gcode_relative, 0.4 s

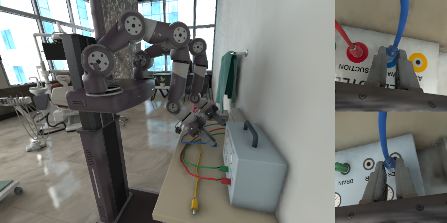R 458 -64 86, 73 -8 -68, 11 99 0, 18. L 526 223 62, 74 0 -67, 0 100 -1, 18. Base. Camera 427 -664 428, -25 91 -33, 97 25 -3

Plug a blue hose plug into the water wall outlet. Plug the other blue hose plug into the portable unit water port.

T1 G91 G1 X5.4 Y1.1 Z-19.4 A0.3 B-0.1 C5.5 S0.0
T2 G91 G1 X20.2 Y-0.2 Z1.3 A0.2 B-0.2 C-0.1 S0.0
